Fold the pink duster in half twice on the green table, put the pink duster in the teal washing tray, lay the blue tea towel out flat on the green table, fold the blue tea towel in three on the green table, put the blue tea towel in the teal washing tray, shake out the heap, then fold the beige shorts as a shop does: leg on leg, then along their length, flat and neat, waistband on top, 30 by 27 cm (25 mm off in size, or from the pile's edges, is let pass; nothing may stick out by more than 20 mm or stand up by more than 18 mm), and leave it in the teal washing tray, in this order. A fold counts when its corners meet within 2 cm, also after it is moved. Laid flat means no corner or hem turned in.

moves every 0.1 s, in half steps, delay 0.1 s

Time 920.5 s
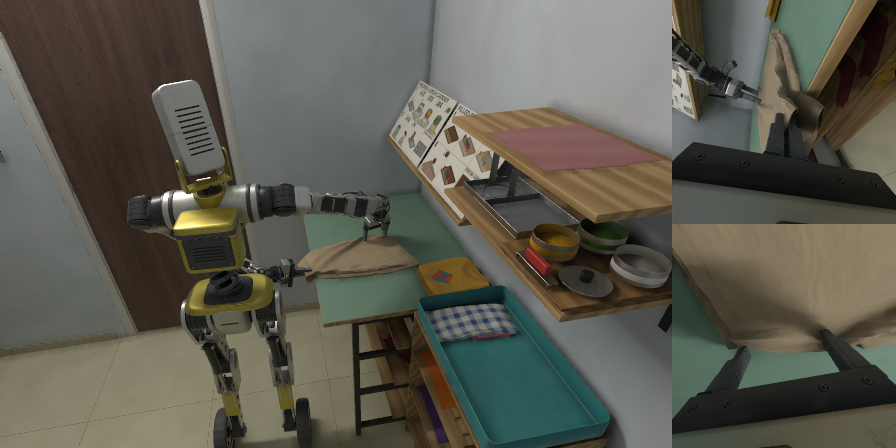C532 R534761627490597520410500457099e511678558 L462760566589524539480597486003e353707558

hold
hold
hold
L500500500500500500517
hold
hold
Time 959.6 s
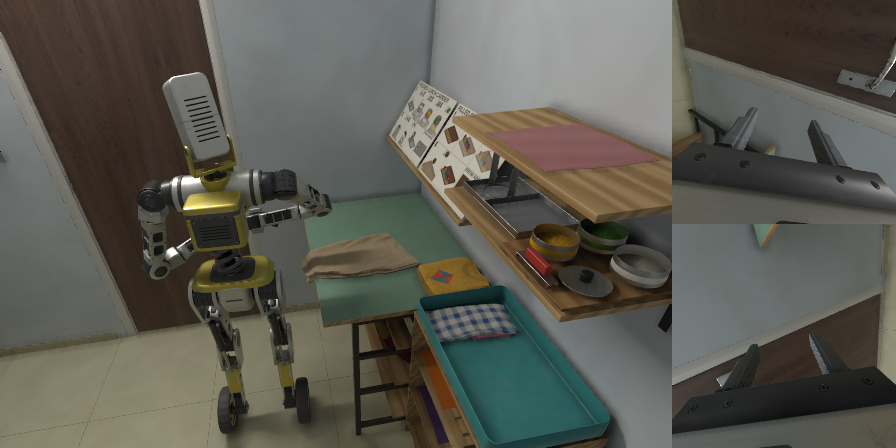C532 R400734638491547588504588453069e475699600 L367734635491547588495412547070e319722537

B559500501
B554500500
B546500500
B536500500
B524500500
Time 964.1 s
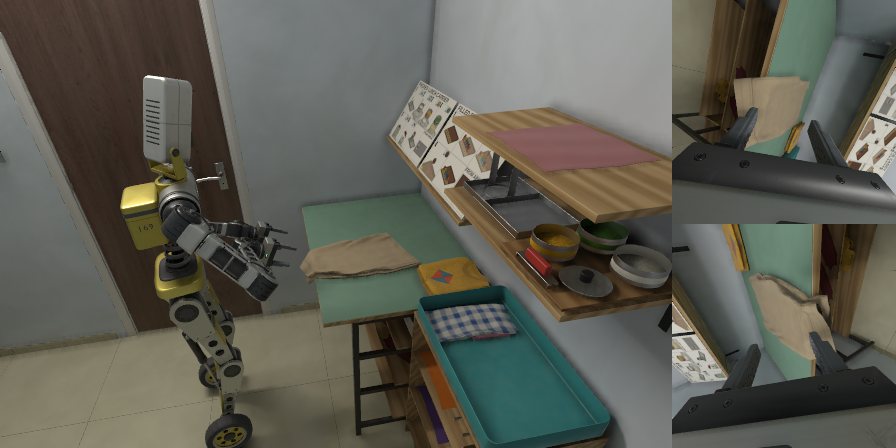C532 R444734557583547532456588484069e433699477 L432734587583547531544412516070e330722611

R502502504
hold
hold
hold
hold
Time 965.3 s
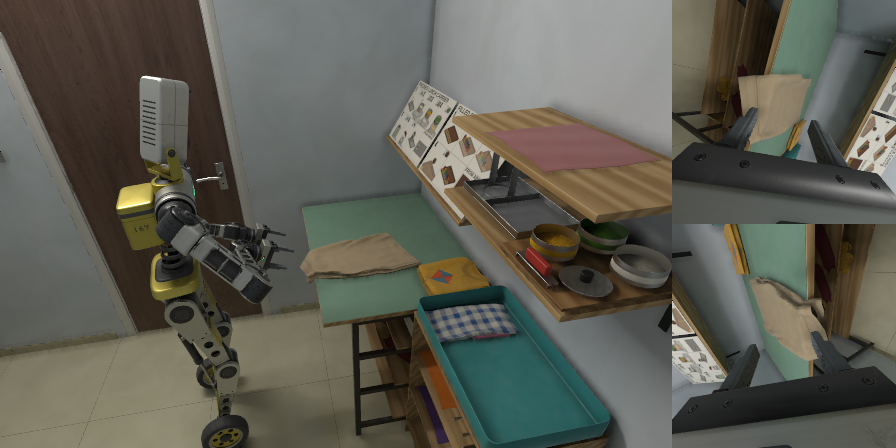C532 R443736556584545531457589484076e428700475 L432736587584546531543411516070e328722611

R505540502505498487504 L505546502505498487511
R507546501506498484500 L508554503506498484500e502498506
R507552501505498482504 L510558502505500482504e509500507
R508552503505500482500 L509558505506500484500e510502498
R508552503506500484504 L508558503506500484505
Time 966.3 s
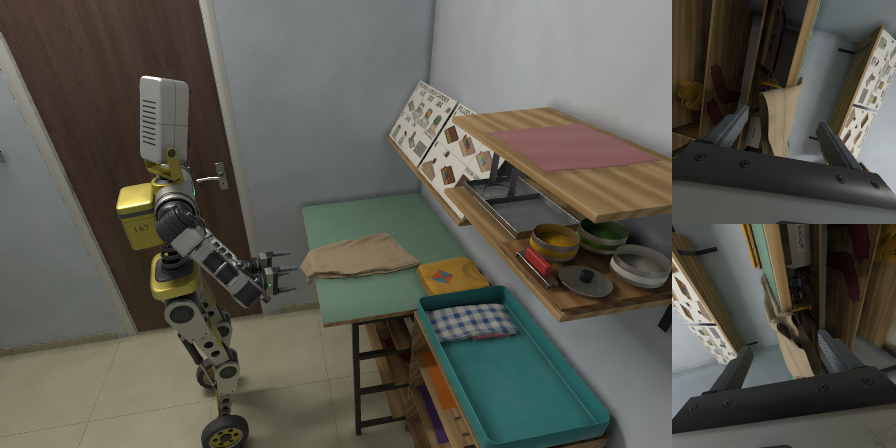C532 R447762557592515536486599495091e418711482 L436765588592515536514401505094e333723607

R503522501502500495500 L503526503502498495500
R502512499501500497500 L500514500501500497500
hold
L501500502500500500500
hold
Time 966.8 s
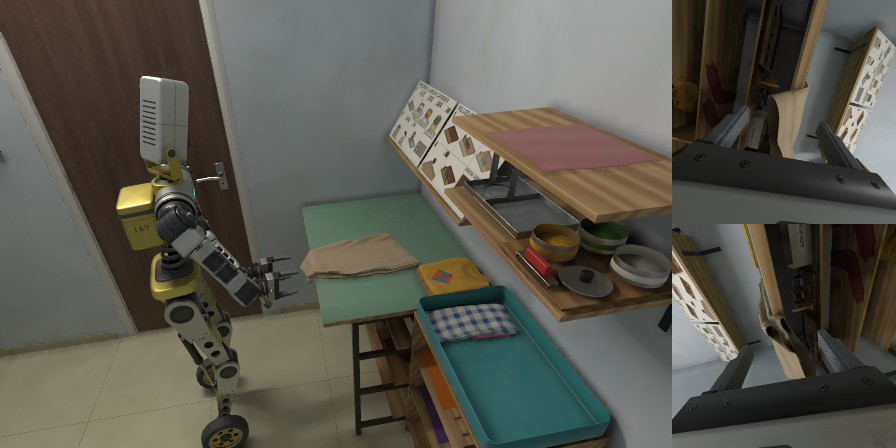C532 R448766557593511536490599496091e415713486 L437770588593510536510401504094e338724604

hold
R505500502 L507502501
R511500504 L514504503
R518500505 L519504503
R520498506 L523504503
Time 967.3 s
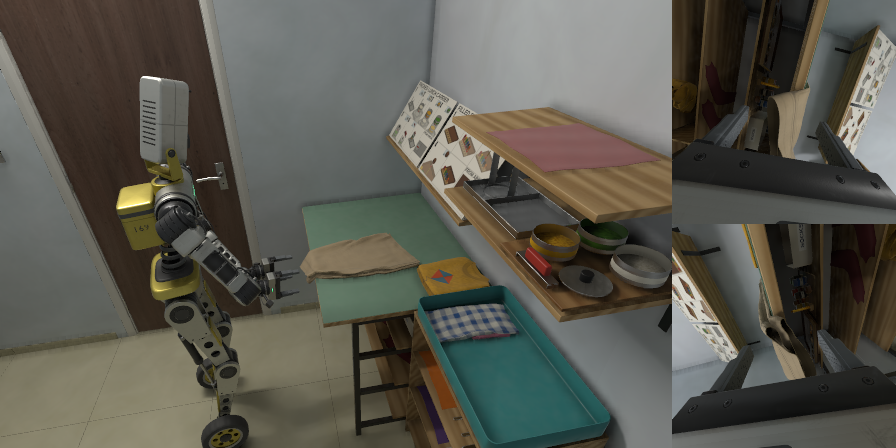C532 R450766558593511536490599496091e415712486 L439770589593510536510401504094e339724604

R521498508 L527506506
R524498509 L532506508500500500497
R526498509 L531504506
R523498508 L531502506
R521498508 L529502507
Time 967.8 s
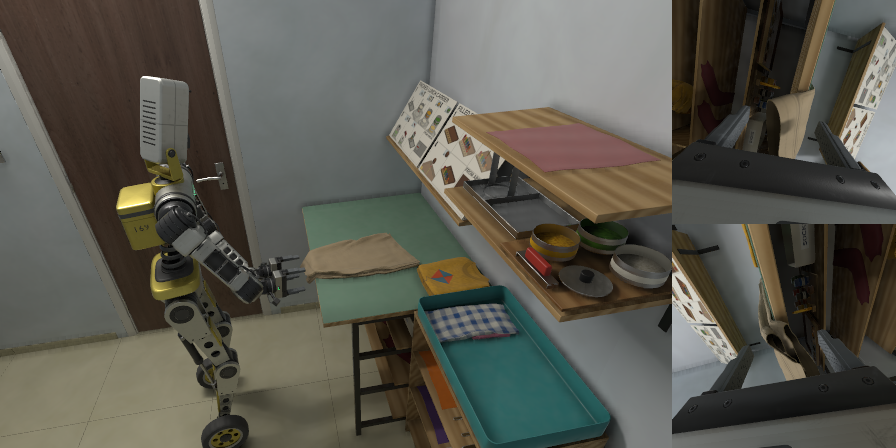C532 R456765560593511536490599496091e417711488 L447772590593510536509401504091e346723602

R523498508500500500497 L532502508
R523500508 L530502509
R521500508 L530498509
R519498509 L529498511
R518496507500500500486 L527494512500500500486
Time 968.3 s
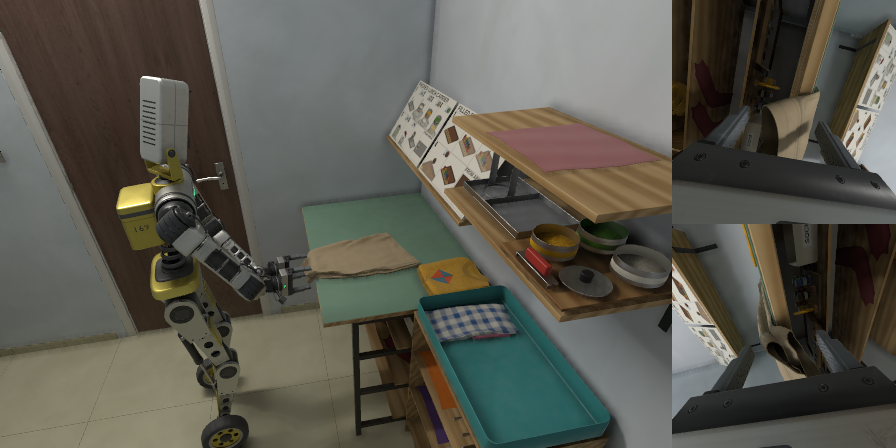C532 R462765562593511536490599496088e418710489 L455772593593510536509401504091e353722601

R512492503 L514484507
R505488502500500500489 L498476501500500500486
R500488500 L484478498
R500488500500500500485 L477480497500500500490
R499490498 L474480496500500500484
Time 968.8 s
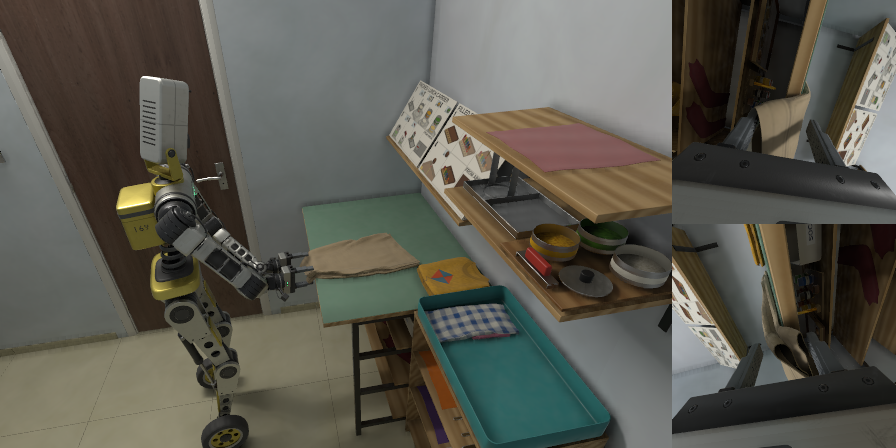C532 R464762563593511536490599496049e420709489 L456767594593510536510401504056e352722603

R497492499500500500487 L474480496500500500479
R497494499 L479482496
R498496501500500500491 L484482498500500500491
Re504496505 L488484498
R497500499 L491490500
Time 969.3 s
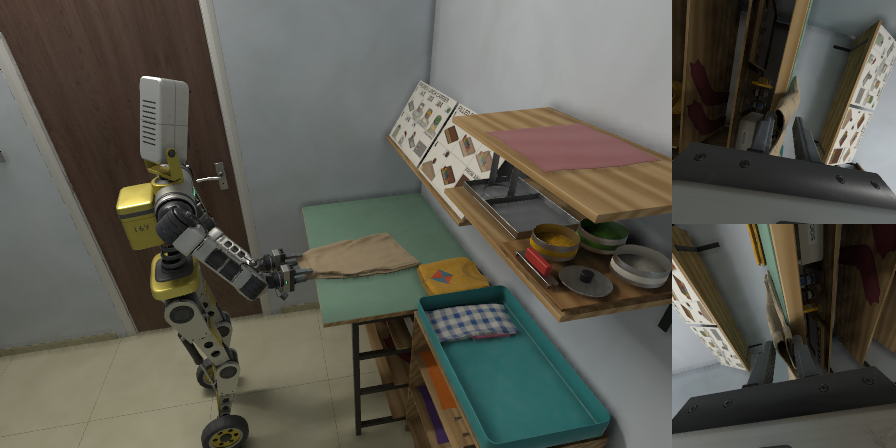C532 R464761563593511536490599496026e421709488 L450762593593511536510401504026e344723606

L496496500
hold
hold
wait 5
R500504500500500500491 L500502500500500500492
R500506500500500500490 L500504500500500500485
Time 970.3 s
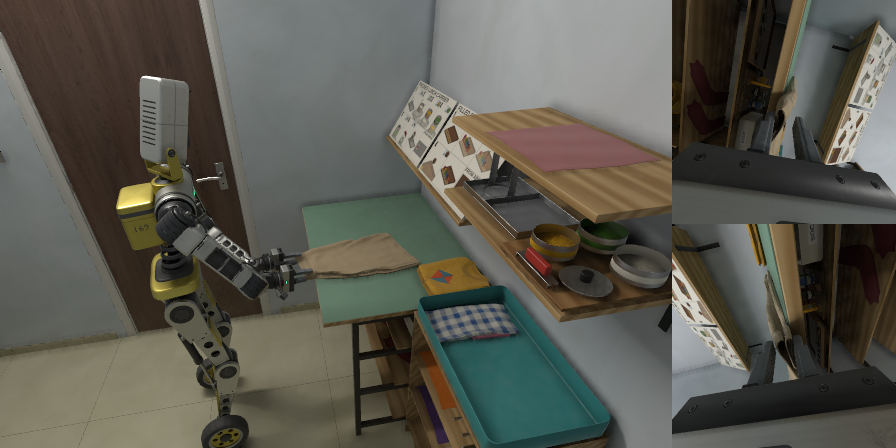C532 R463761563593511536490599496026e421708488 L449761593593511536510401504026e343723607

R498506501500500500490 L500504500
R498506501 L500504500500500500494
R500506500 L500506500500500500494
hold
R500502500500500500490
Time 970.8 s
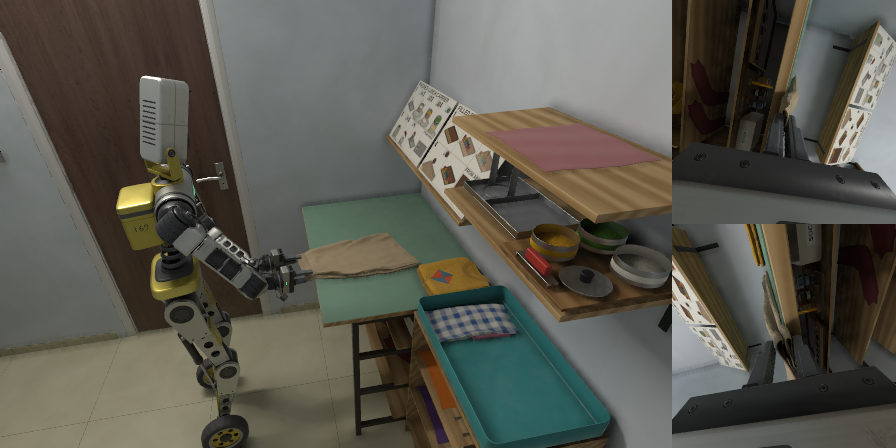C532 R463762563593511536490599496021e420709489 L449762593593511536510401504004e343723606

R500500500500500500492
R500500500500500500495 L500500500500500500490
hold
hold
hold
R500500500500500500490
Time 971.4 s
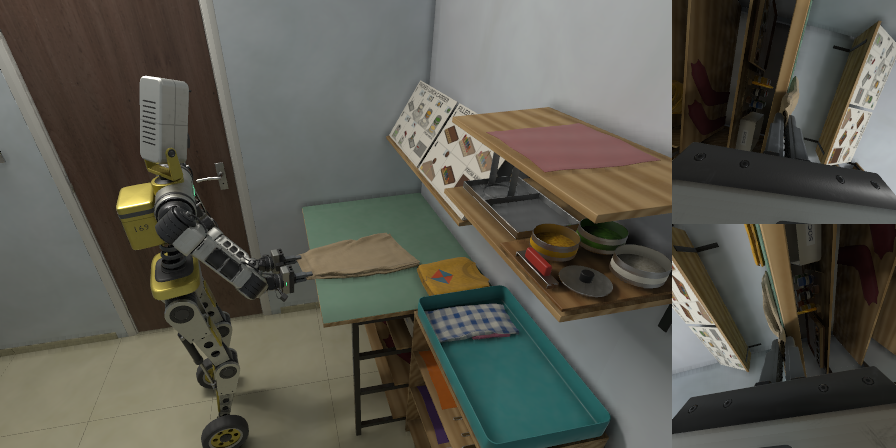C532 R463763563593511536490599496006e420709489 L449762593593511536510401504004e343723606

R499500498499500503500 L497500499499498503500
R497498497496500511500 L496500500498498510500
R493496499492500517500 L493496499495500518500
R488494498490500522500 L488492498491500524500
R483492496490500526500 L484490498490500526500
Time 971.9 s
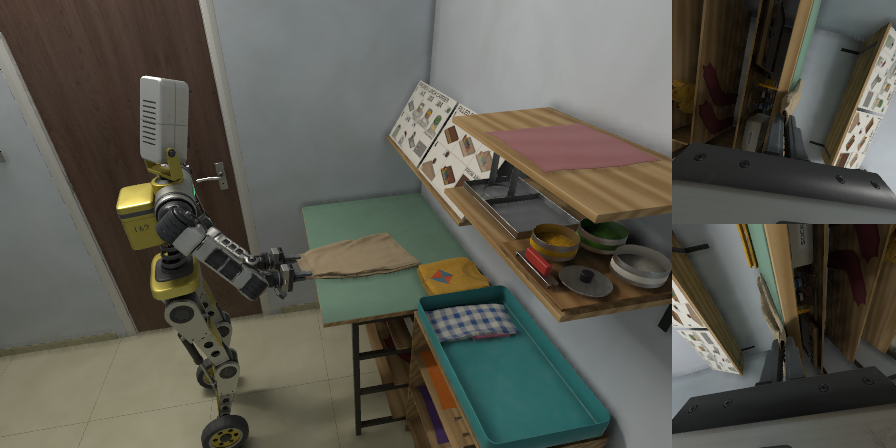C532 R462762562591520535481598492006e422708487 L448762593591521536519402507004e341723606

R481488495489500531500 L481488497489500529500
R477486497488500532500e524476479 L479484496488500532500
R474482496488500532500 L477482497488500532500
R472478497488500532500 L475480498488500532500
R471474498488500532500 L471476498488500532500
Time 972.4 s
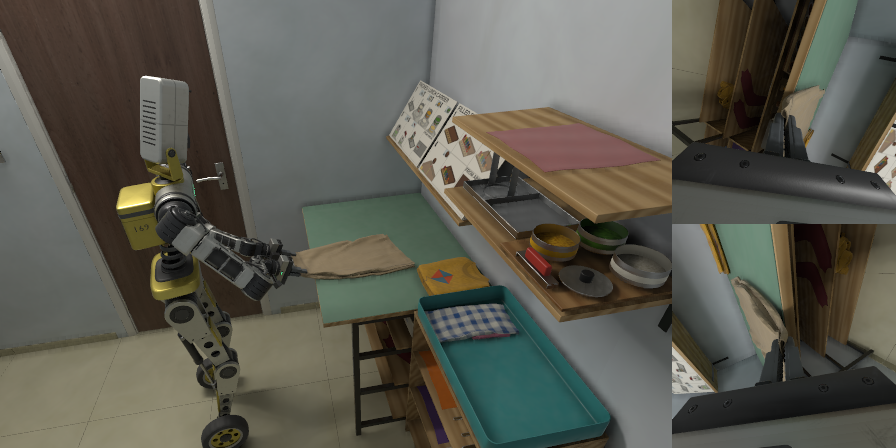C532 R456758561581549532454587482006e427702481 L442758592581549532545413518004e335723608

R469472498488500532500 L468472496488500532500
R468472501488500532500 L467472499489500531500
R469470498489500529500 L470472500489500529500
R470468500490500526500 L470470500490500526500
R468468501491500524500 L470466500491500524500
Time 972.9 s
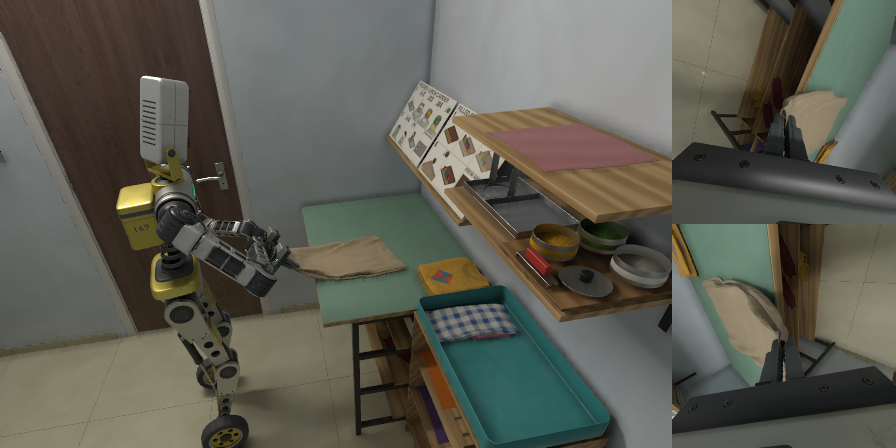C532 R448750561564573525432569473006e432697479 L434750592564573525568431527004e335722611

R468466503492500523500e515482513 L470466502492500523500
R470466502492500521500 L472466501492500521500
R473466503492500521500 L472466501492500521500
R473464503492502521500 L473464503494500520500
R474462505491500519500 L476462504493500518500
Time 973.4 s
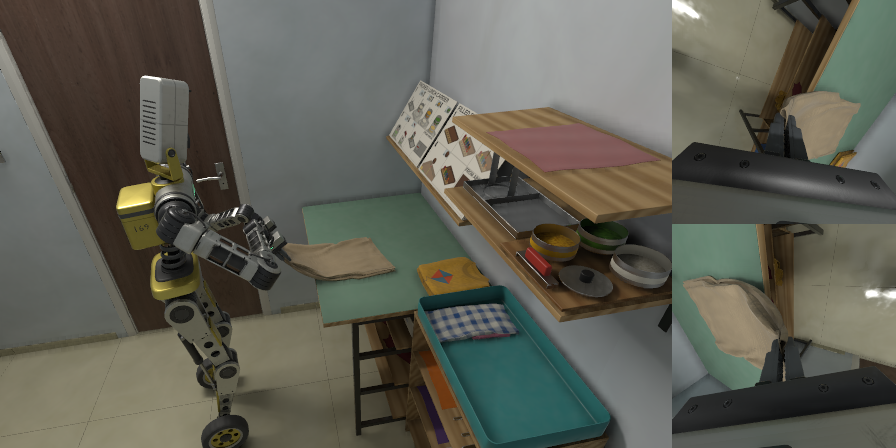C532 R440741562547586519420551469006e435693482 L426740592548586518580449531003e340722611

R477464503493500518500 L477466503493500518500
R480468504496500515500 L480468504496498515500
R485474505497500512500 L485474505497498512500
R488480503495500509500 L488480503496500511500
R494486501496500506500 L492486501
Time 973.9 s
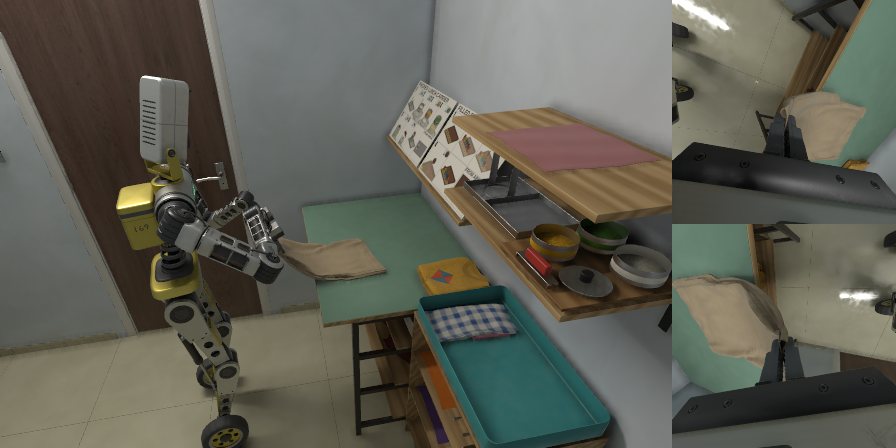C532 R434732563535593514414538466006e437691487 L420732593535593514586462534003e346722610

R496494502
hold
hold
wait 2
R489490496504500494500 L488490498502500495500
R478480494507500486500 L479482496505500487500
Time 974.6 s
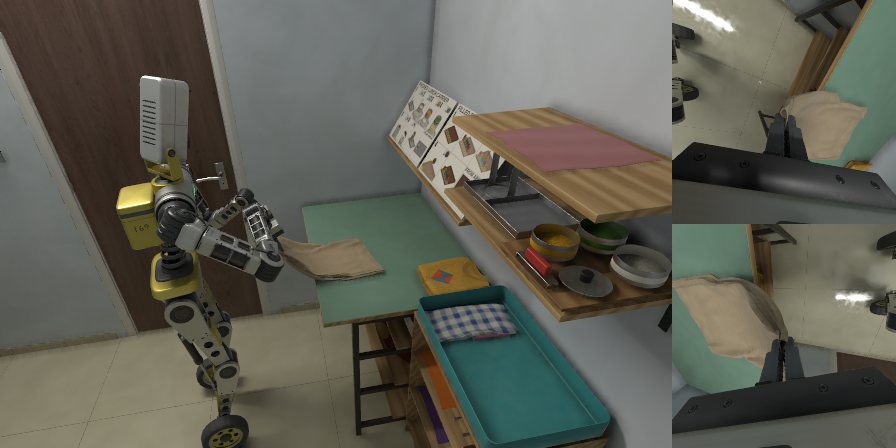C532 R434731563533593513413536466006e437690488 L420731593534593513587464534003e348721610

R473476494506500484500 L474476496508500483500
R474478496504500485500 L476478495506500484500
R486488497502500490500 L486488497
R496496500 L495496498501498497500
hold
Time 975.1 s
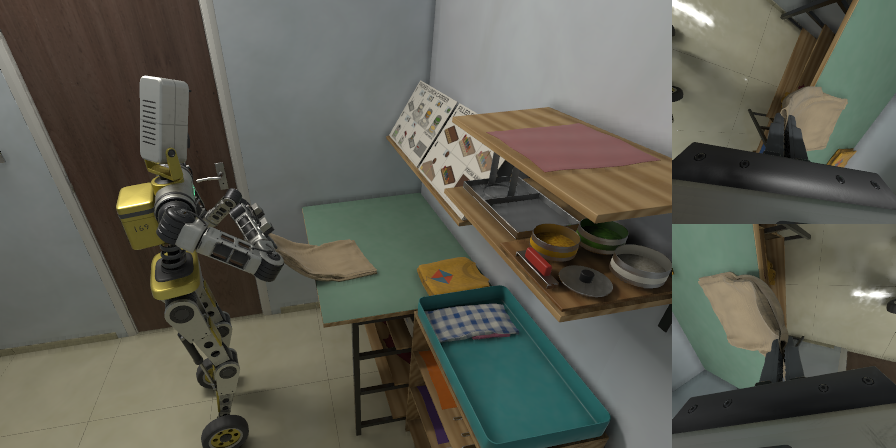C532 R428726562545588517418548468006e437691490 L414726592545588517582452532003e341722612

L500500500
hold
R500498500502500499500
hold
hold
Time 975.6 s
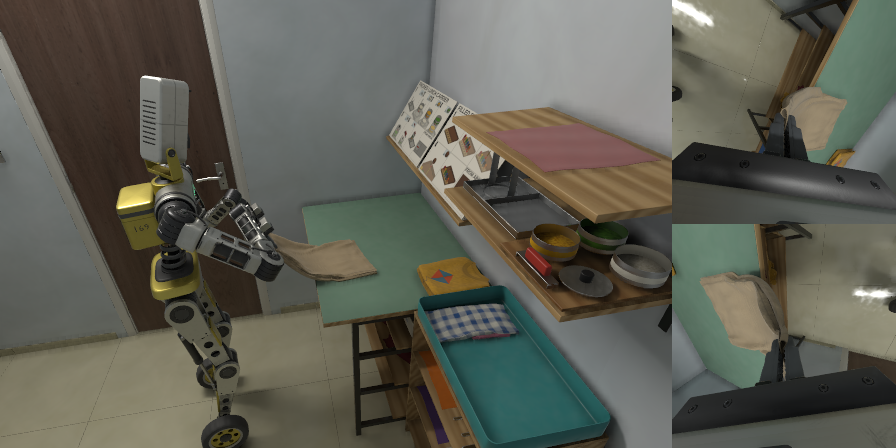C532 R428726562545587518419549468006e437691490 L414726592545588518581452532003e341722612

hold
B501500500
B506500500
B517500499
B529500499
B540500498
B549500498
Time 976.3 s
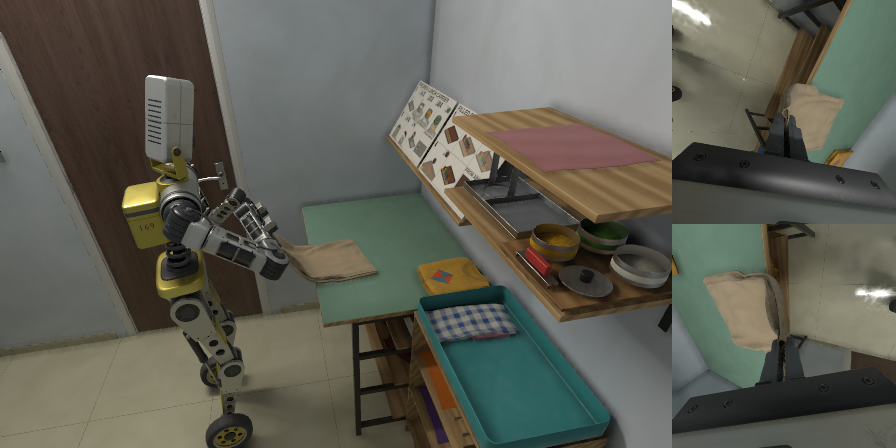C532 R434726564545587518419549468006e443691492 L420725594545588518581452532003e348722615

B557500497
B562500497
B564500497
B564500497
B562499497
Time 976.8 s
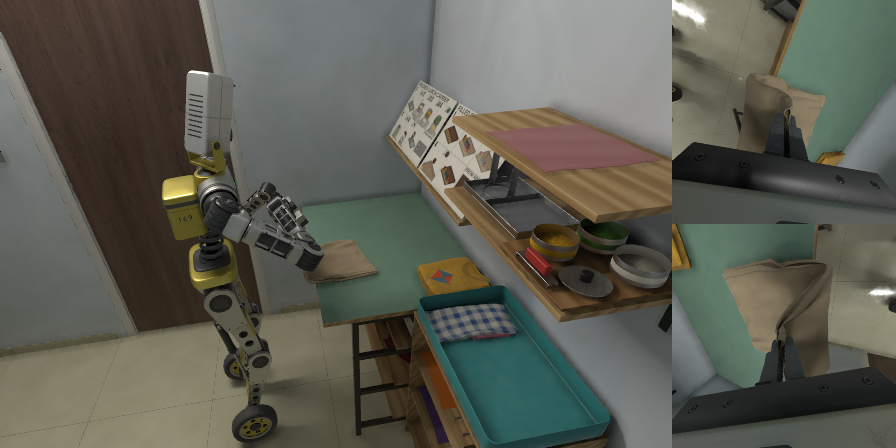C532 R464726574545587517418548469006e472691502 L451726604545588517582452531003e378722625

R500500500 B557499497
B551500498
B542500498
B532500498
B521500499
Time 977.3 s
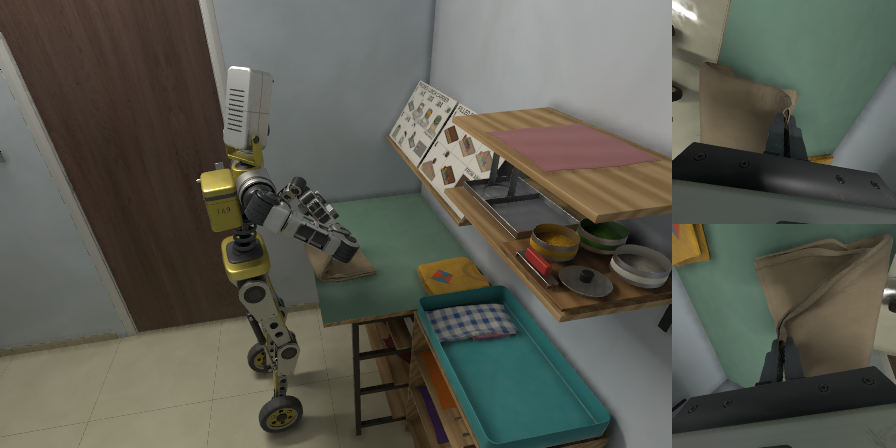C532 R493726583545588517418548470006e500691510 L480726614545588517582452531003e407722635

B510500500
hold
hold
hold
hold
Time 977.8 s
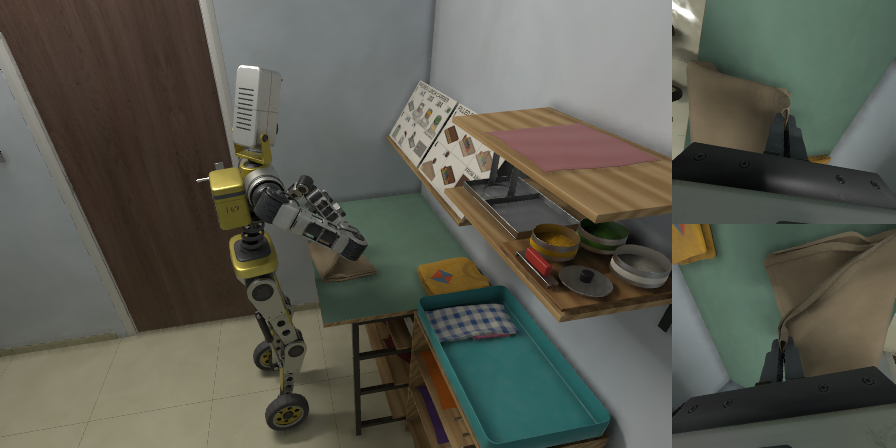C532 R498726585546587517418549470006e505691512 L485726615545588517582452530003e412722637

hold
hold
R504504500498500505500 L504506500498500505500
R507512501495502513500 L510512502495500513500
R514518503494502520500 L515518500493502518500e535494506
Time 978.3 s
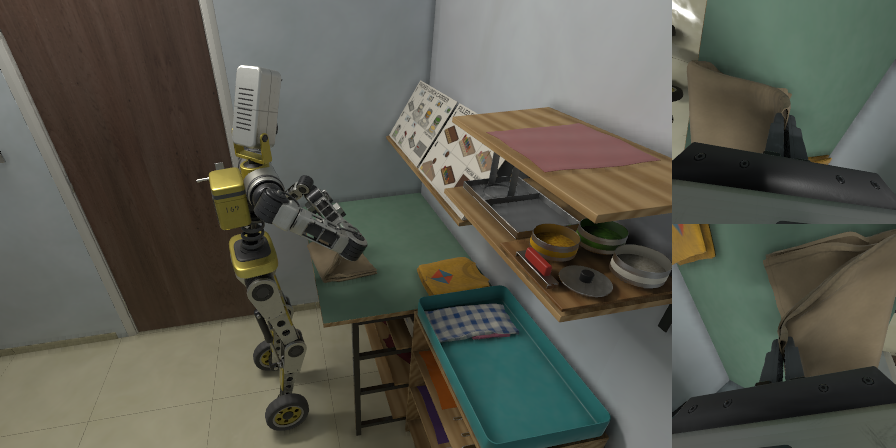C532 R498726585544588516417547469006e505691512 L485726615544588516583453531003e413722637

R515522504492502523500 L518522501492504521500e560466574
R517526504491502526500 L518528505491502526500e564454588
R518530505490502528500 L517532510489502531500e550464550
R519532503489502531500 L519532505489502531500e542476521
R519534505491502530500 L520532506489502529500e541478515
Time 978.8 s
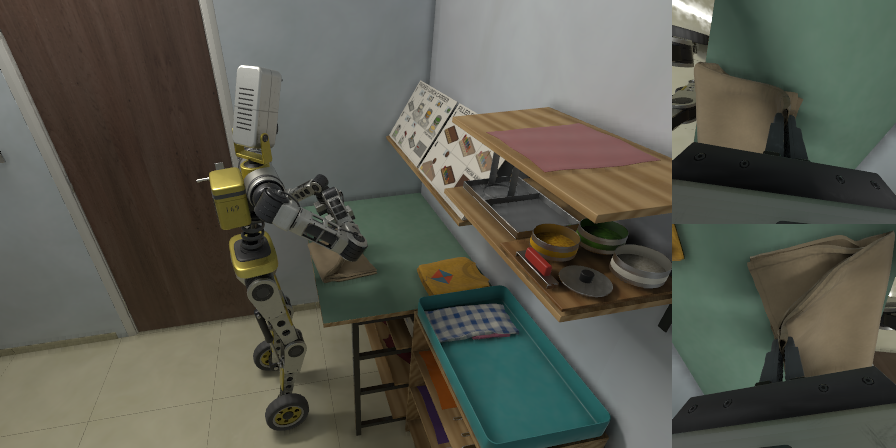C532 R503733586524597508408525468006e505691512 L490733616523597508592475532003e426715649

R520534506491502530500 L520534506489502529500e541478513
R518534505490500528500 L520536506490502528500e540476511
R517532504491502526500 L519532505491502526500e536476508
R514530503492502523500 L517528504492502521500e534478507
R511524504495500518500 L512522503494502516500e527482506
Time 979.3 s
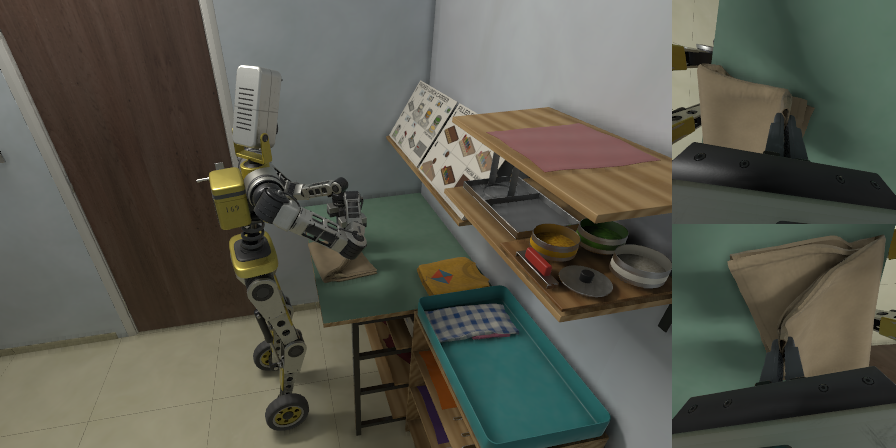C532 R508742587497600499405496469005e505691516 L495742618496600499595504531003e437708652

R508516503496500511500 L508516503497500512500e519486505
R504508500498502505500 L504508500
R502502499 L502502499
hold
hold
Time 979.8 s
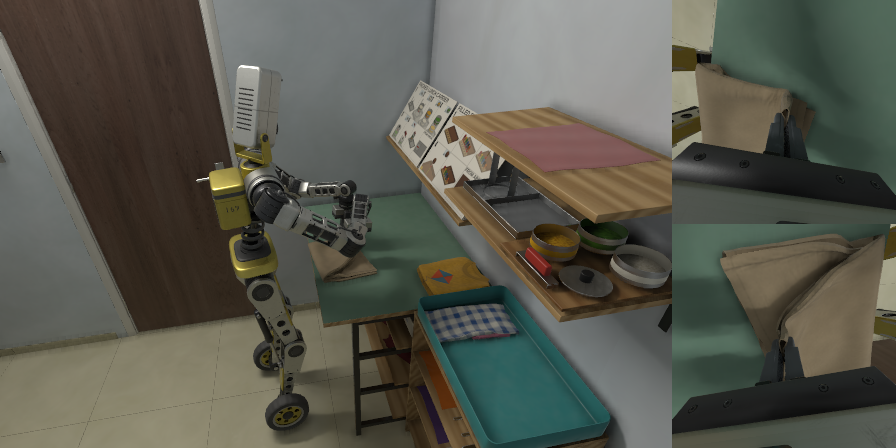C532 R510746588487599496406486470005e504692519 L498746618487599496594514530003e442705653

hold
hold
L498502501
hold
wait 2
B504500500
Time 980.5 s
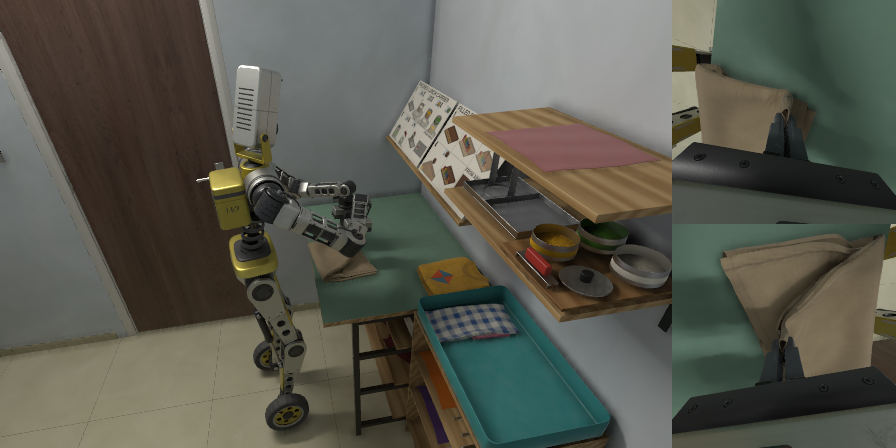C532 R510746588487599496406487470005e504692519 L497746618487599496594513530003e441706653

B516500500
B529500500
L505502502499500503500 B535500500
L503502501 B528500500
B513500500
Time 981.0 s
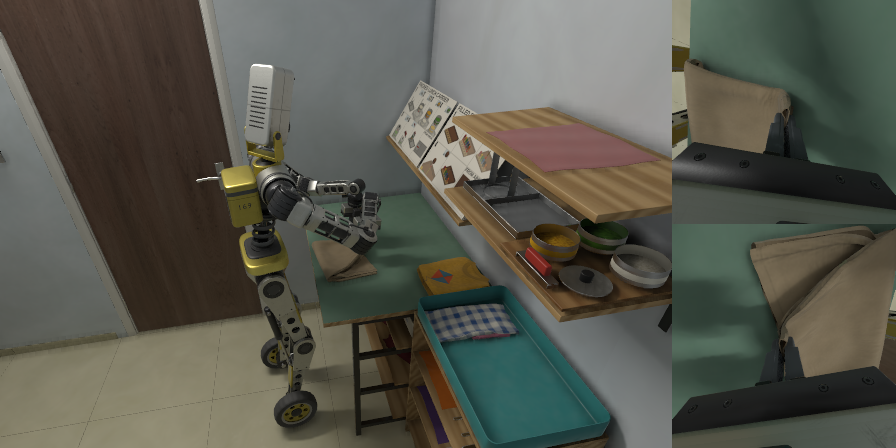C532 R522746592487599496406486470005e514692522 L509746623486599496594514531003e451706656

hold
hold
hold
hold
hold
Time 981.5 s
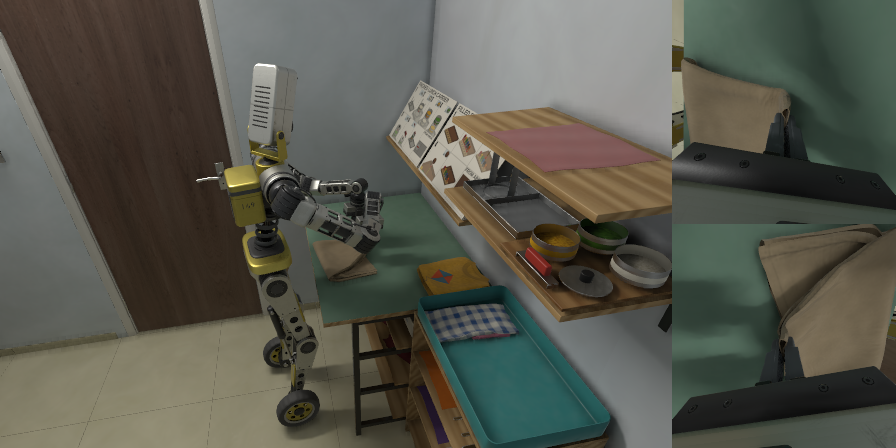C532 R523746592487599496406486470005e517692523 L510746623487599496594514530003e454706657

hold
hold
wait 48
R496494500502500495500 L496494500502500495500
R490486498504500485500 L490486498505500487500e483496521
R482478495508498477500 L482478495508498477500e477490536
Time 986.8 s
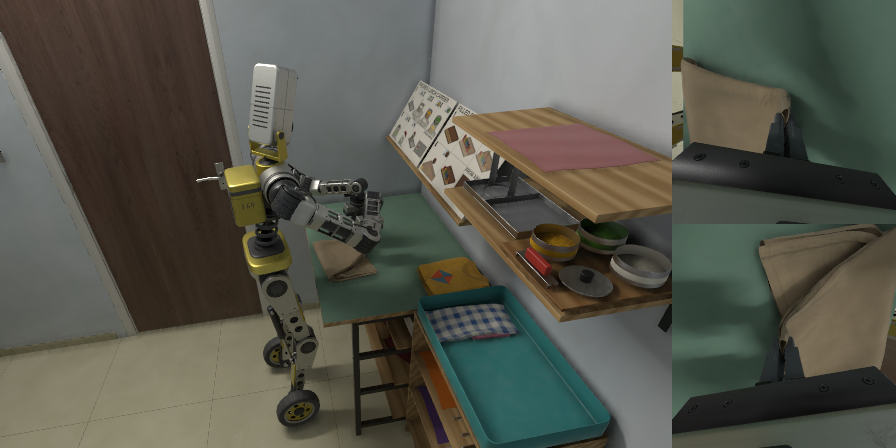C532 R522746592489599497405488470005e517692523 L510746623488599496594512530003e454706658

R478472494508498473500 L478472494510498472500e471486543
R475470493509498470500 L473470494509500470500e472484541
R476468495511498469500 L475468493511500469500e472490530
R477468492511500469500 L475468493511498469500
R478468494510500472500 L476468495510498472500
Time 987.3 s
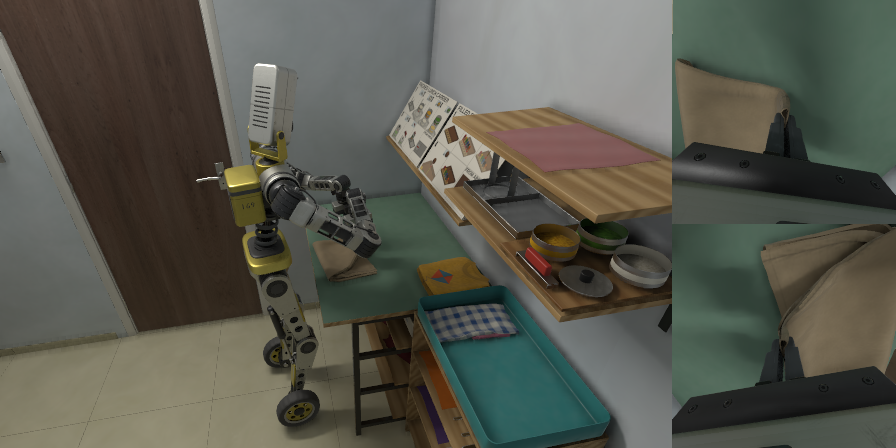C532 R517738591515599505406516469005e517692517 L504738621514599505594485531003e446703667

R481476497508498477500 L481476495508500477500
R488484498504498485500 L489484496504500485500
R495492498501500493500 L495492498501500493500
R500498500501500497500 L498498501501500497500
hold
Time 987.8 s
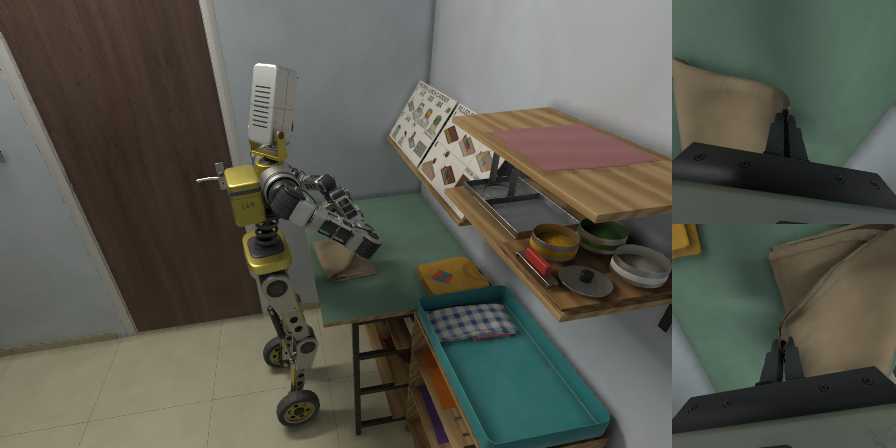C532 R512733590532594511411534470005e517692516 L500733620532594511589466530003e442703670

hold
hold
B496500500
B488500500
R497498499 B478500501
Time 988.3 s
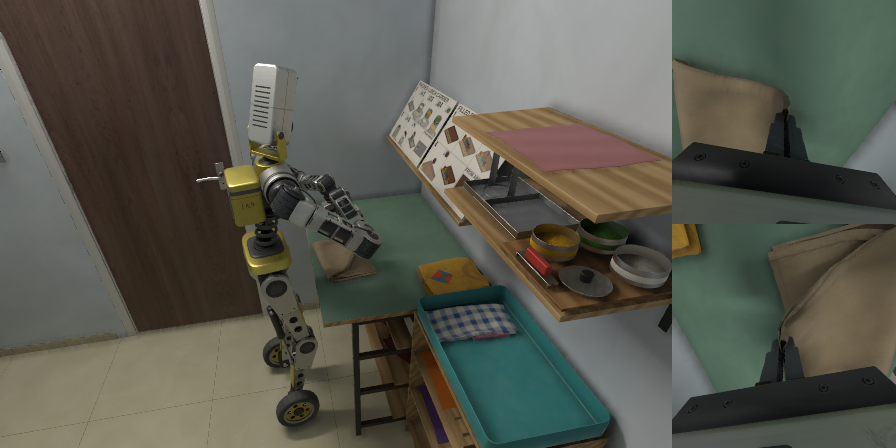C532 R512733589532594511411534470005e517692516 L499733620532594511589466530003e441703670

B468500502
B459500502
B451500502
B444500502
B439500503
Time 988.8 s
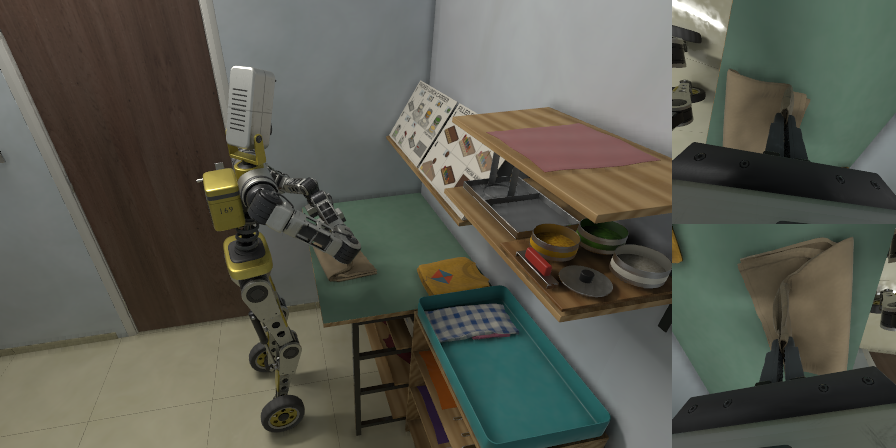C532 R491733583532594511411534469005e499692510 L478733613532594511589466531003e423703664

L500498500 B435500503
B434500503
B434500503
B435499503
B438499502
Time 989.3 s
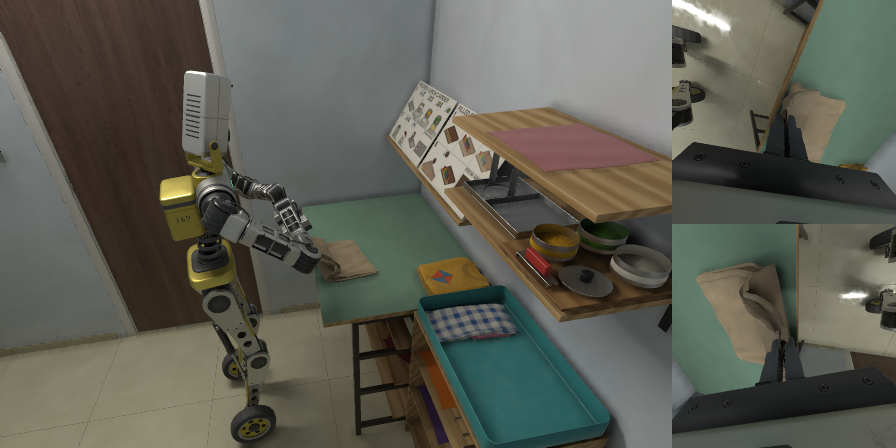C532 R457733572532594512412534468005e467692499 L444732602532594511588466532003e388703652

B443500502
B449500502
B456500502
B465500502
B475500501
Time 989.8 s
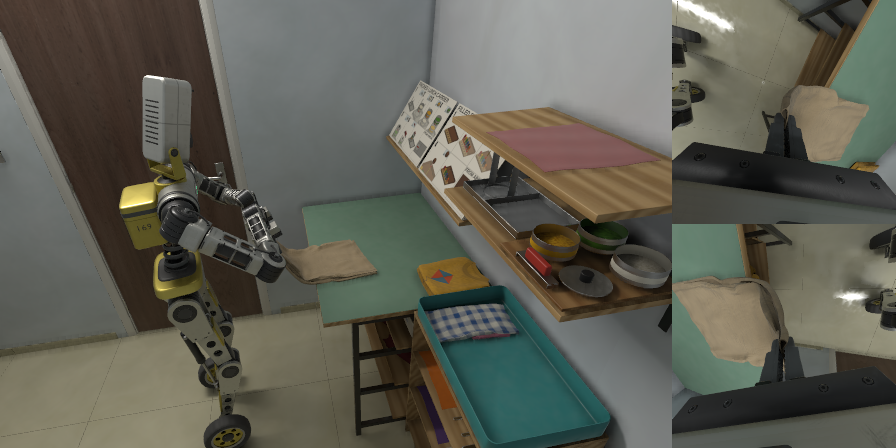C532 R430732562532594512412534467005e439692489 L416732592532594512588466532003e359703641

B485500500
hold
hold
B500500500
hold
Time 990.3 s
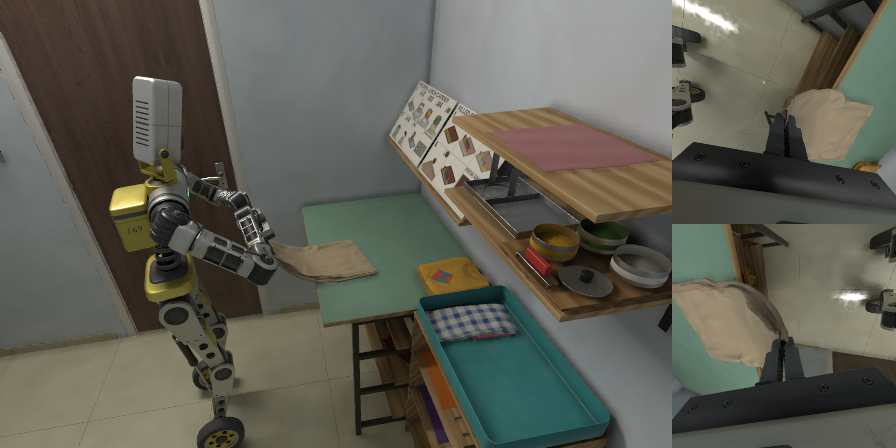C532 R425733561532594512412534467005e432692487 L412733591532594512588466533003e352703639

hold
hold
hold
hold
R498492501 L498492501
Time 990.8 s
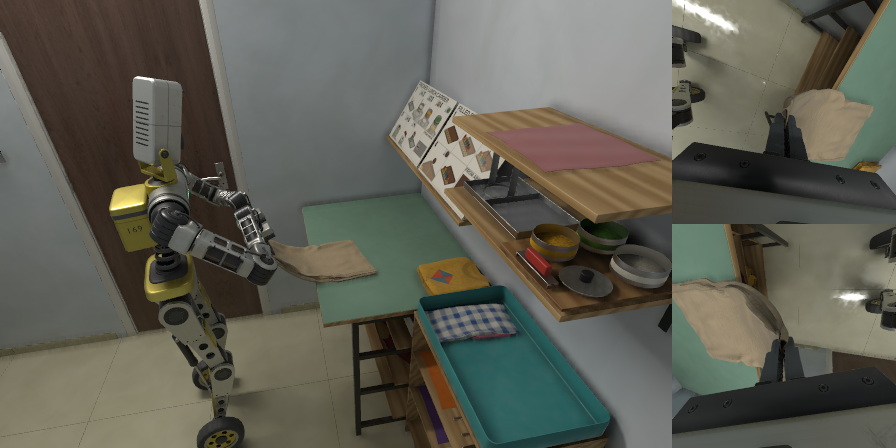C532 R425733560532594512412534467005e432692487 L411733591532594512588466533003e352703639

R496486502501502497500 L498486501501502497500
R494480502 L497480503
R494474502500502496500 L495476504500502496500
R493470503502504495500 L495472504502502495500
R493470503502504495500e512482517 L496470506502504495500
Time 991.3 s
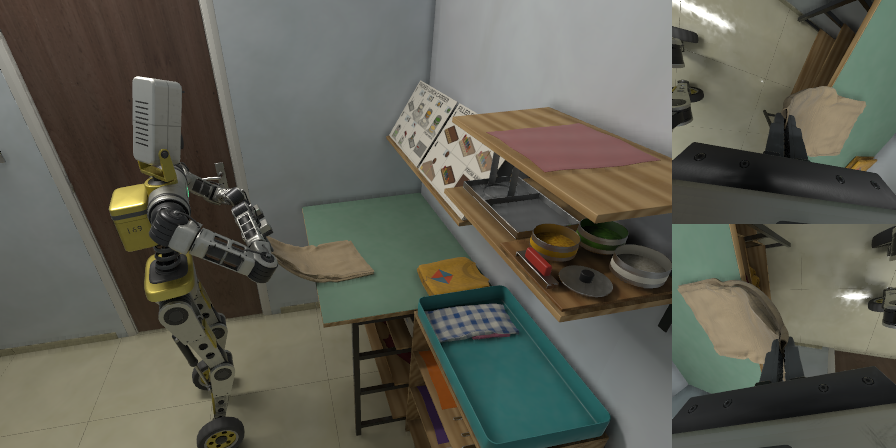C532 R424728561534593512412537469005e432691489 L411728591535593512588463531003e352702640

R493470503502504495500e519468518 L498468505502504495500
R493468503500502496500e520462520 L496468506503502497500
R493468503500502496500e518460521 L495468504503502497500e511482515
R493470503502504495500e517462519 L497470503502504495500e512470523
R493472503502504495500e514468518 L498474505500504496500e510470522
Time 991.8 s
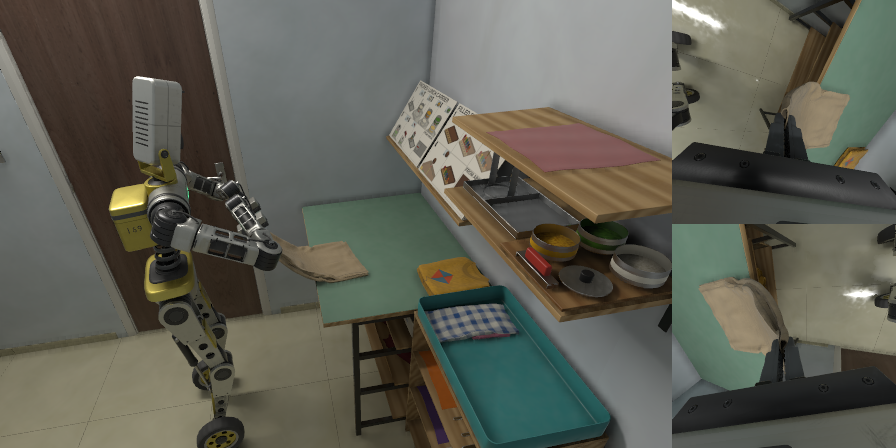C532 R422719562539591512413541472005e436683494 L410719593539591513587459528003e354698642

R494476502e509472516 L497476503501502497500e512476517
R496480502501502497500e507476512 L496480502501502497500e507480512
R496486502e507480510 L496486502e505484511
R498492501 L499492503e503490507
hold
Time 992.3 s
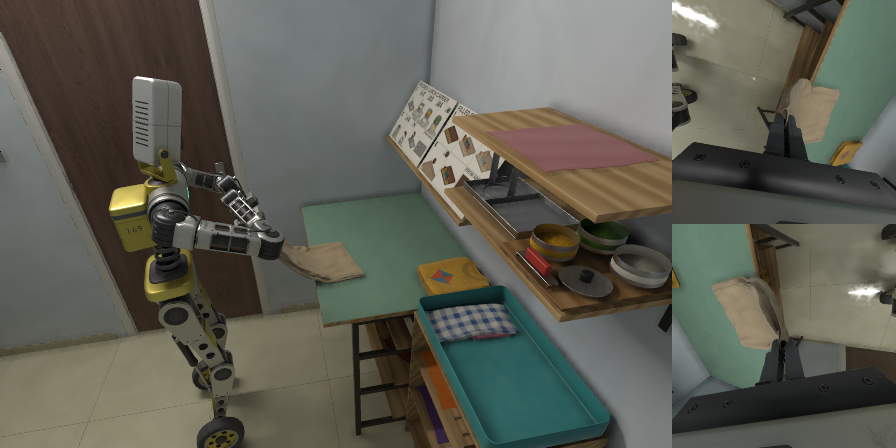C532 R421714562542590512414543475005e439676497 L409714593542590512586457526003e356692647

hold
hold
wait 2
B504500500
B514500499
B528500497
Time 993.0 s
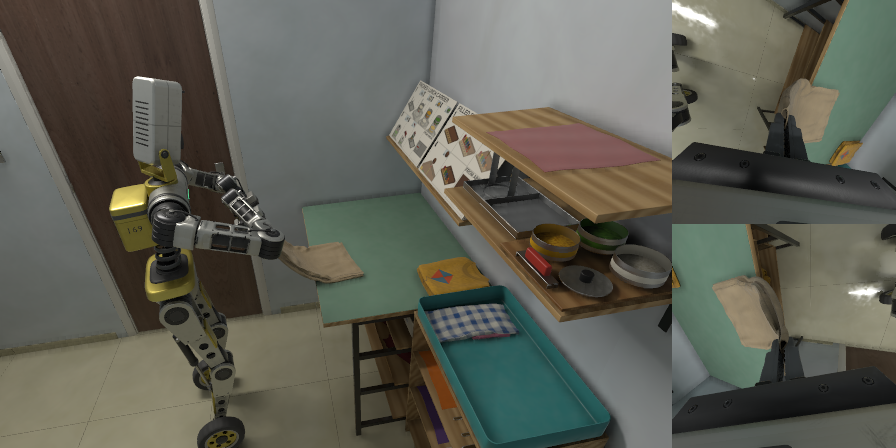C532 R421714563542590512414543475005e440675498 L410714594542590512586457526003e357691647

R503502501 B541500496
B551500496
B558500495
B560500495
B559499495
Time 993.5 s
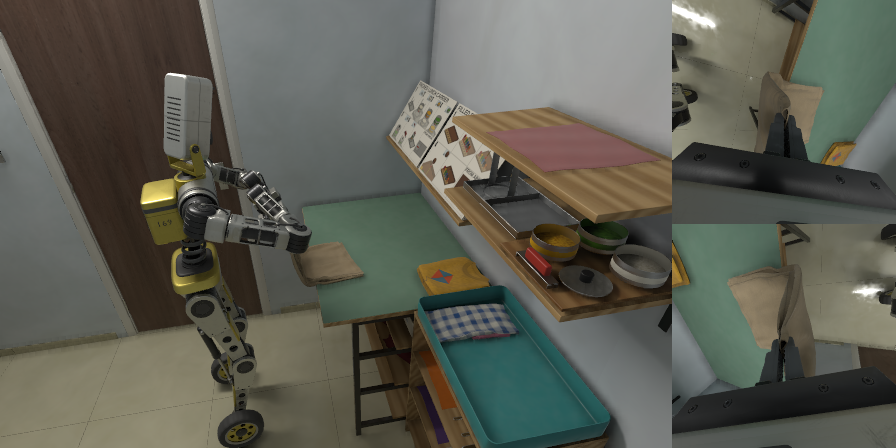C532 R446714570542590512413543476005e461675504 L435714602542590511587457524003e380691655

B555499495
B547500496
B536500497
L497498499501500497500 B523500498
B510500499
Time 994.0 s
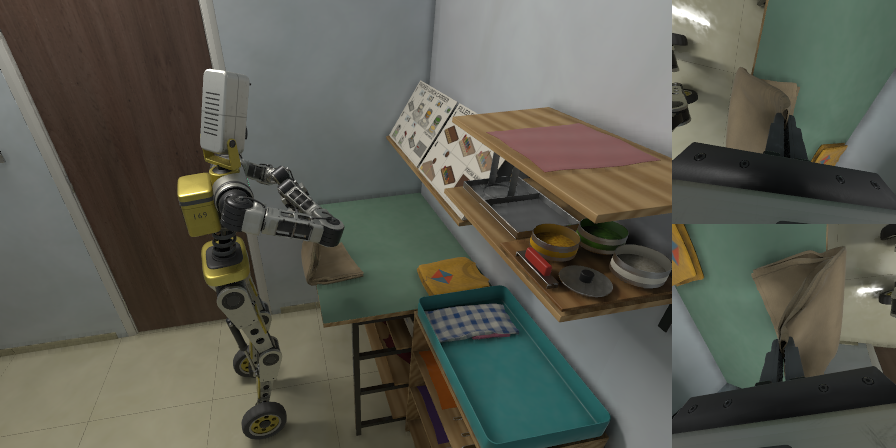C532 R471714578541590511413543477005e486675512 L461714609542590511587457523003e408691664

hold
hold
L498500501
hold
hold
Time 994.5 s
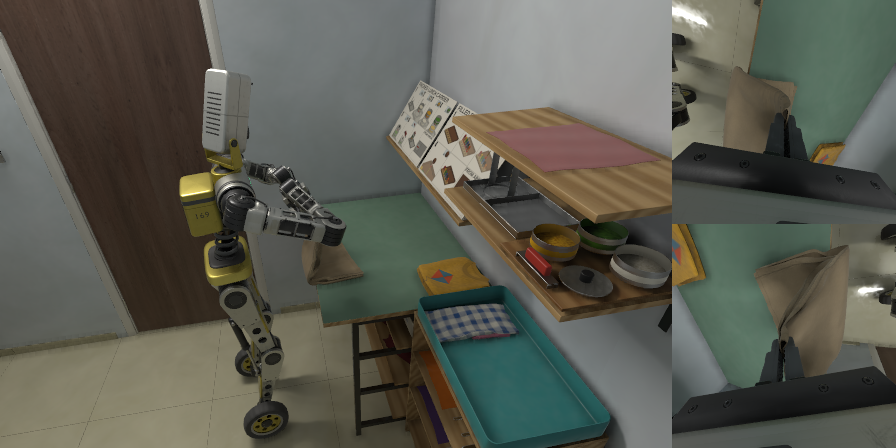C532 R472714578542590511413543477005e488675512 L461714609543590511587456523003e411691664

L500500500
hold
hold
hold
R507506501500500504500 L507508501498500505500
R515514504498498510500e505488487 L515516504496498511500e509488505
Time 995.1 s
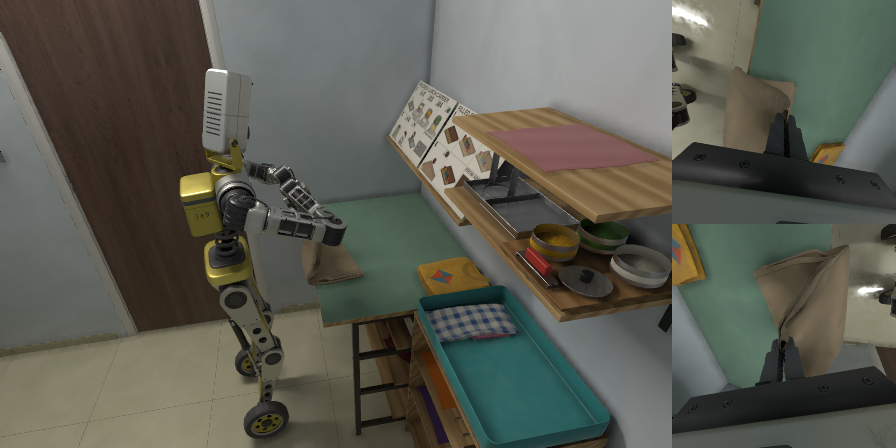C532 R472714578541590511413543477005e489675513 L462714609542590511587457523003e411691664

R522522506496496515500e509478485 L523522508496496515500e516480506
R526526509495496518500e506486484 L527526508495496518500e515486500
R528530510494496520500 L532530508494496520500
R530532509494496522500 L533532510494496522500
R532534508495496524500 L533532510492496523500
